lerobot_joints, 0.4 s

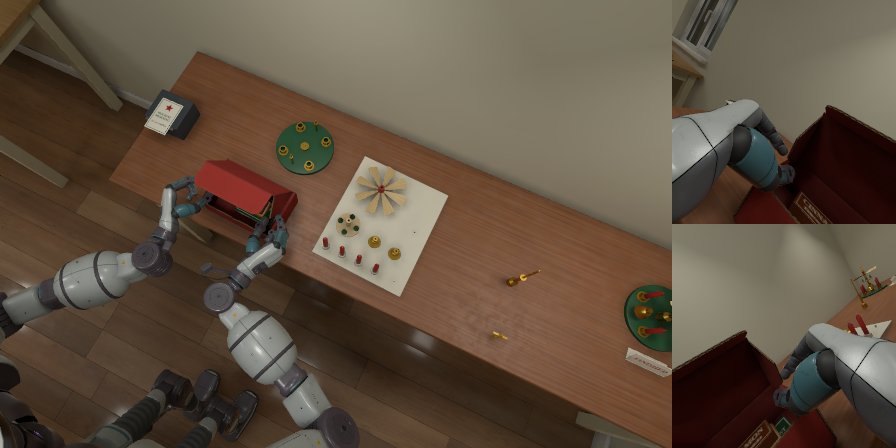R joints 45 33 -66 116 -49 -83 151, 670 -51 911, 88 35 -31, 43 -86 27, 8, tips 21 39 153, 23 79 155, 9 54 92. L joints 25 38 -37 118 -48 -54 146, 682 173 907, 84 -45 -31, -53 -81 -27, 9, tips 21 -38 153, 23 -79 155, 9 -55 91. Torso joints 493. Base. Camera 428 -371 2057, 26 13 -96, 43 -90 0
{"right_j1.pos": 45.4, "right_j2.pos": 32.5, "right_j3.pos": -66.1, "right_j4.pos": 115.9, "right_j5.pos": -49.4, "right_j6.pos": -82.9, "right_j7.pos": 150.7, "right_grip.pos": 6, "right_thumb_x.pos": 21.4, "right_thumb_y.pos": 38.7, "right_thumb_z.pos": 153.1, "right_index_x.pos": 23.2, "right_index_y.pos": 79.1, "right_index_z.pos": 155.0, "right_middle_x.pos": 8.9, "right_middle_y.pos": 54.1, "right_middle_z.pos": 92.3, "left_j1.pos": 25.1, "left_j2.pos": 38.2, "left_j3.pos": -37.3, "left_j4.pos": 118.4, "left_j5.pos": -48.1, "left_j6.pos": -53.9, "left_j7.pos": 146.5, "left_grip.pos": 7, "left_thumb_x.pos": 21.2, "left_thumb_y.pos": -37.8, "left_thumb_z.pos": 153.2, "left_index_x.pos": 23.4, "left_index_y.pos": -78.5, "left_index_z.pos": 154.9, "left_middle_x.pos": 8.9, "left_middle_y.pos": -55.0, "left_middle_z.pos": 90.9, "t1.pos": 493.5, "forward.pos": 0.0, "left.pos": 0.0, "turn_left.pos": 0.0}

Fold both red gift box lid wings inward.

{"right_j1.pos": 43.1, "right_j2.pos": 37.1, "right_j3.pos": -66.4, "right_j4.pos": 121.9, "right_j5.pos": -50.0, "right_j6.pos": -84.6, "right_j7.pos": 150.9, "right_grip.pos": 13, "right_thumb_x.pos": 21.4, "right_thumb_y.pos": 32.8, "right_thumb_z.pos": 153.1, "right_index_x.pos": 22.7, "right_index_y.pos": 83.7, "right_index_z.pos": 155.0, "right_middle_x.pos": 8.9, "right_middle_y.pos": 54.2, "right_middle_z.pos": 92.4, "left_j1.pos": 20.4, "left_j2.pos": 43.2, "left_j3.pos": -34.6, "left_j4.pos": 123.0, "left_j5.pos": -47.9, "left_j6.pos": -54.1, "left_j7.pos": 148.6, "left_grip.pos": 13, "left_thumb_x.pos": 21.2, "left_thumb_y.pos": -32.8, "left_thumb_z.pos": 153.2, "left_index_x.pos": 22.3, "left_index_y.pos": -83.5, "left_index_z.pos": 154.9, "left_middle_x.pos": 8.9, "left_middle_y.pos": -54.1, "left_middle_z.pos": 93.2, "t1.pos": 493.3, "forward.pos": 0.0, "left.pos": 0.0, "turn_left.pos": 0.0}
